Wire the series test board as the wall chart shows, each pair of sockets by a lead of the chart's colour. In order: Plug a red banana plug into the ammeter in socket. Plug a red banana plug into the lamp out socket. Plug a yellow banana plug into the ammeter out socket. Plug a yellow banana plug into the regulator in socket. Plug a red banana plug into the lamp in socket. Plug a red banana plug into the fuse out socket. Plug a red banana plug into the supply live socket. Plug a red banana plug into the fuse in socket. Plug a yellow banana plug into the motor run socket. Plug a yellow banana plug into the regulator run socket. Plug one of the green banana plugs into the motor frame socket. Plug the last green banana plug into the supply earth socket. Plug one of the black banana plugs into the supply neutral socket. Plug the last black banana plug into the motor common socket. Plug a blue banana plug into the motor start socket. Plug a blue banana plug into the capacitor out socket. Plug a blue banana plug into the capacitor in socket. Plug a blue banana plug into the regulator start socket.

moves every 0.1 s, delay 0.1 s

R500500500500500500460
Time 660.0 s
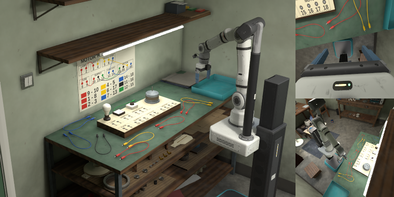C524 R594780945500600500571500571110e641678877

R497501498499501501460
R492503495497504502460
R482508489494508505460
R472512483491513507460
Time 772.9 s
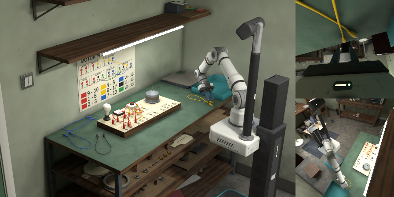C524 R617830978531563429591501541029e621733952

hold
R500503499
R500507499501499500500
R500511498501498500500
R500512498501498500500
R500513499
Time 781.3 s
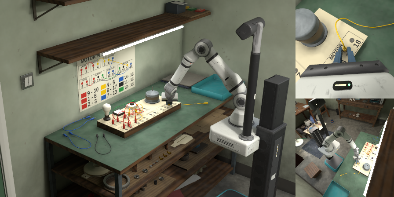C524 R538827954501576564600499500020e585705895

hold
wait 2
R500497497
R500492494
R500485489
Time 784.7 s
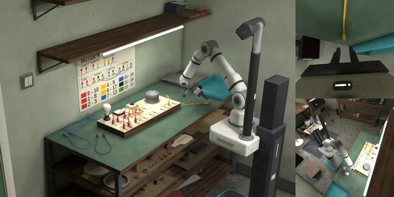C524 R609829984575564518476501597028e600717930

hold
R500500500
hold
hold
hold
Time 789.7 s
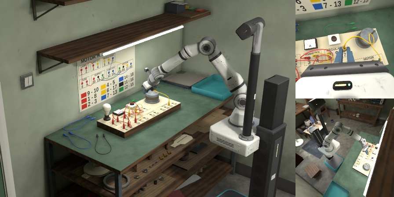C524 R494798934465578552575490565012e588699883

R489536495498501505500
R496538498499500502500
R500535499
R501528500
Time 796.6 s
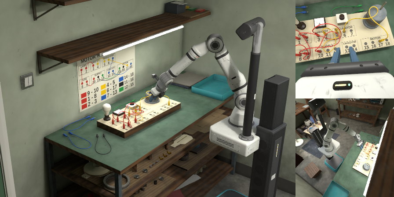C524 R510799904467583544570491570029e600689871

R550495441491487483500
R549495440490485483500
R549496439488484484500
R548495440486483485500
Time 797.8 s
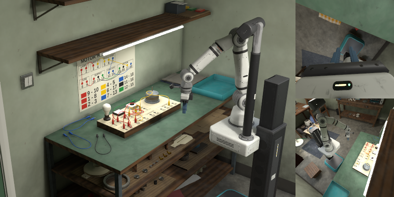C524 R557793850499600501521500598029e631679863

hold
hold
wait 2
B503500503
B513500511
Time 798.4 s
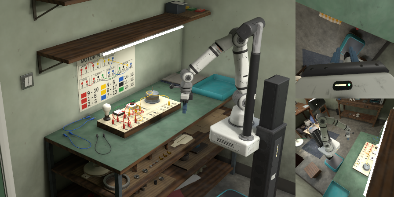C524 R557793850500600500520501598029e630679863

B525501523
B535501535
R499501500 B539501540
B538501542
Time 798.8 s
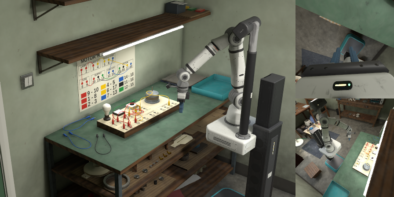C524 R550793852500600500517500598029e624679868

B529501538
B516502528
hold
R502499499
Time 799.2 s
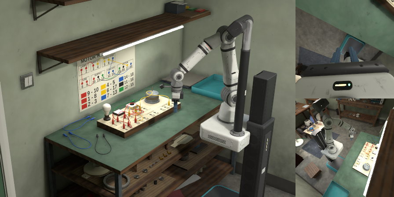C524 R543793853500600499510501600029e615679874

hold
hold
hold
hold
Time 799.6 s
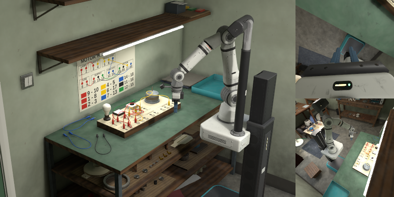C524 R543793853500600499509501600029e615679874

hold
hold
R497500504498505502500 B500500500
R492499508495512504500
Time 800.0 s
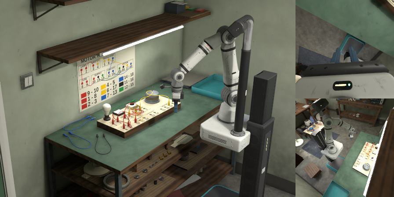C524 R543793852500600499509501600029e615679874

R486499516491522506500
R479499523488532509500
R471499532485543513500
R465497539483550516500
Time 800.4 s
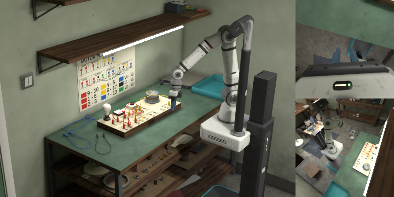C524 R539793857493599491531511595029e616679877

R463497545482554517500
R462497548483555517500
R463499552485554516500
R466500554487552515500
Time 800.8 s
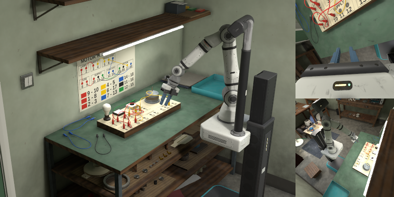C524 R523792875458589485581544538029e617678880

R470502556489551514500
R473504557491550513500
R476505554492546513500
R479505550493542514500
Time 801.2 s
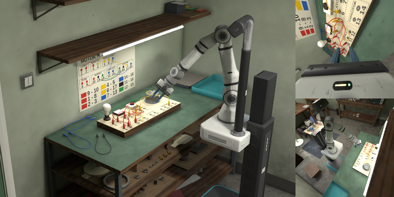C524 R511793894440580505577560477029e609680883

R479504550495542515500
R479505554496546514500
R479507557497548514500
R481507558498549515500
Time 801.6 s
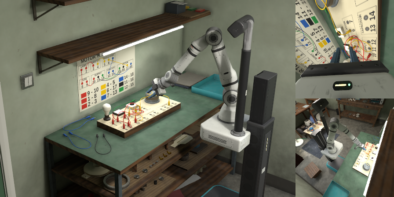C524 R502795916438570536536566434029e596684885

R482506557499549517500
R483506556500549518500
R484508555501550519500
R485510554501551520500
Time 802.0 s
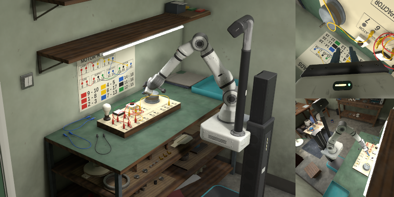C524 R493798943466560573463563431029e576695889

R487512553502552522500
R488515551502552523500
R490518547501550523500
R491520543500547523500
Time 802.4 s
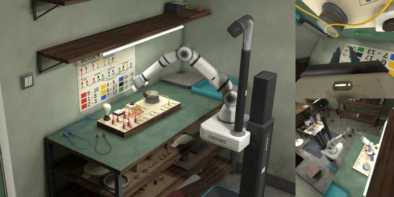C524 R487803965508555583412543480029e555716898

R493522539499543523500
R493526534499538522500
R493530529499531519500
R494534521499523515500
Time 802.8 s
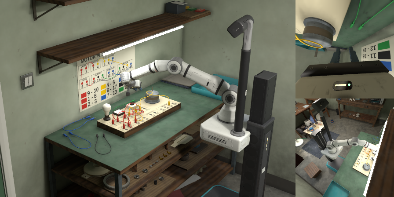C524 R483812981538565566409514538029e544743912

R496535513500514510500
R498531506500506506500
R499525502
R500517501
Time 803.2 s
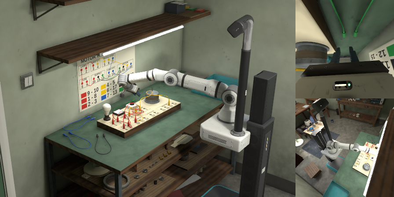C524 R482826987542572556419501559029e541764919

R500510500
R500504500
R500501500
hold
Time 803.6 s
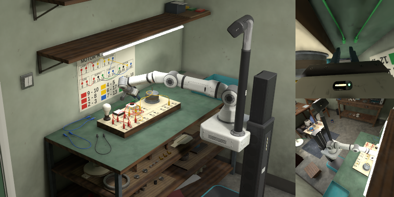C524 R482831987541572556419500559029e541767919

hold
hold
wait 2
R500503500501501500500
R501506500
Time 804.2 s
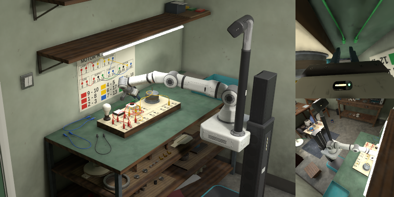C524 R481831987541572556419500559029e541767919

R501510500500501500500
R501511500500501500500
R501513500
R500513500
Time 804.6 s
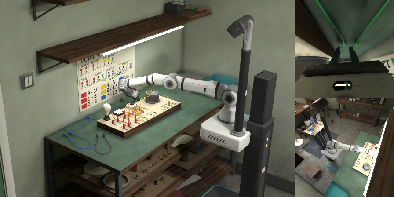C524 R482836987542572556420500560029e540771919

R500509500
R501506500
R500502500
hold
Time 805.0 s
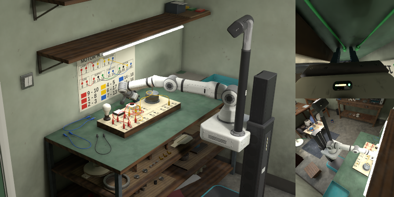C524 R482839987542572556420500560029e540774919

hold
R500500499500500500471
hold
hold
hold
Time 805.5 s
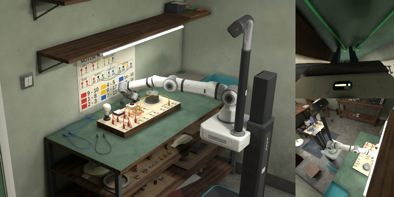C524 R482839987542572556420500560022e540775919

R500500501
hold
hold
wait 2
R500496500
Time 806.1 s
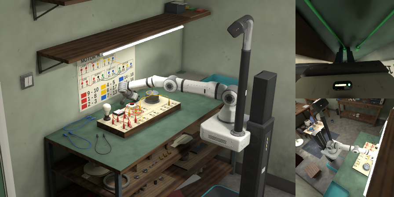C524 R482839987542572556420500560012e540775919

R500490500
R500481500
R501473498499498498500
R503466495497493494500
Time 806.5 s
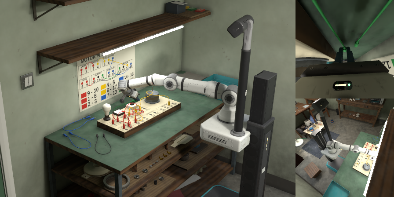C524 R482834987542572556420500560012e540772919

R504462490495487490500
R506462484493479484500
R508465478490472478500
R510469472488465473500
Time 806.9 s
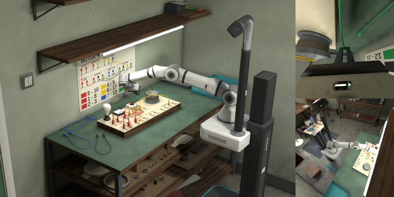C524 R483821984541569559412515544012e542754916

R510472469487459470500
R510473467487456468500
R510473467488456468500
R510474467490457468500
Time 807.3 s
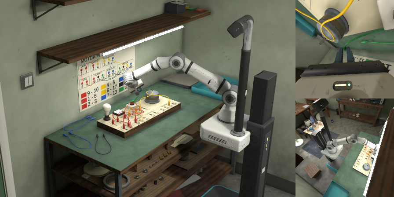C524 R488808970531563571422560481012e548731906

R510475467491457468500
R510475466492457468500
R510475466494457468500
R510476467496457469500
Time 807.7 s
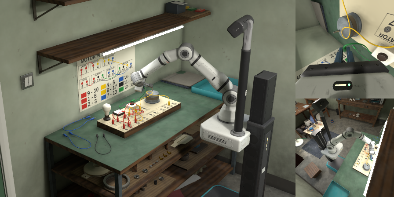C524 R492798956513561578481579441012e559712896

R511478468497457469500
R516483472499458468500
R521489476500459467500
R528497482501460466500
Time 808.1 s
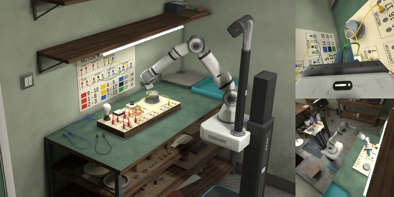C524 R497790945494561579543573447012e573697888

R533503486502461465500
R537509489503462465500
R538513492503464466500
R535517494503469470500
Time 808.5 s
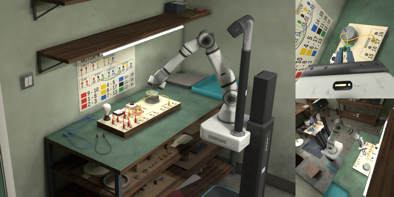C524 R512791938480565573594534496012e587688886

R530521495503474476500
R522526496502481482500
R515531497501487488500
R507535499501493493500
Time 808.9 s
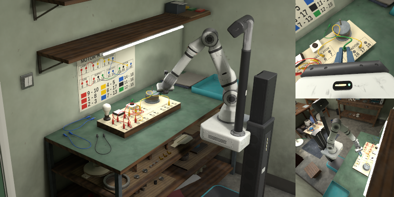C524 R523801937477569569596503529012e593686886

R503537499
R500533500500499500500
R500527500
R500518500499500501500
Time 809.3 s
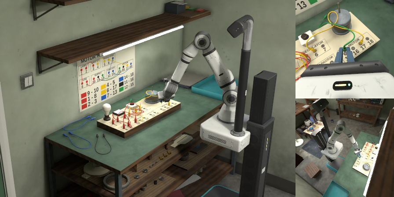C524 R524815937476569568594499534012e582691889

R500511500
R500505500
hold
hold
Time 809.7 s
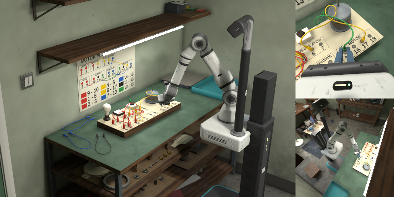C524 R524819937476570568594500534012e578694890

hold
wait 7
R500502501
R500505502
R500508502
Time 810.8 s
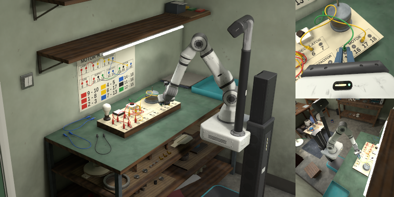C524 R524820937476570568594500533012e577694890

R500509501
R500508500
R500507500
R500506500
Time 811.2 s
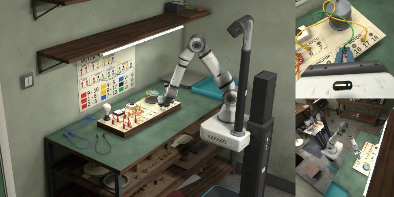C524 R524823937476570568594500533012e574696891

R500506500
R500506500
hold
hold
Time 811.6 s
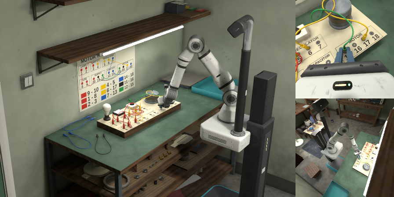C524 R524824937476570568594500533012e573697891

R500507501
R500511501
R500513501
R500513501
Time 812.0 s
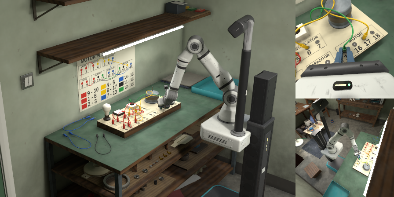C524 R524826937476569568594500533012e571699891

hold
hold
R500505501
R500502501
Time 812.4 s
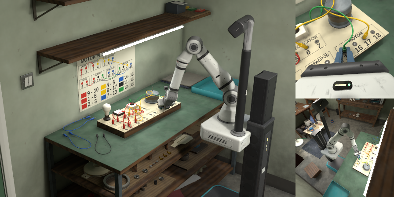C524 R524827937476568569594500533012e570700891

R500500501
R500498501
hold
hold
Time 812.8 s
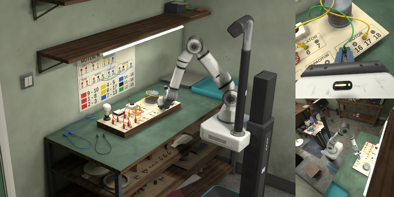C524 R524827937476570567594500534012e571699891

hold
R500499500501500500512
hold
hold
hold
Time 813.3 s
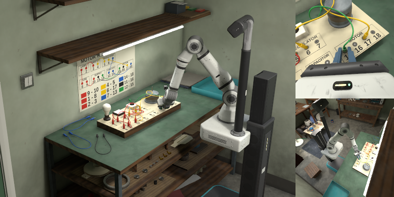C524 R524826937476570568594500534022e571699891

hold
hold
R502497497
R503493494
R504486488
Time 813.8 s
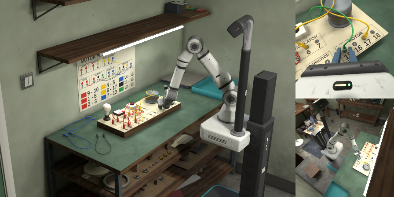C524 R524826937476570568594499534024e572698891

R505480483500500499505
R507473477
R509467475500501500500
R506463479499504503500
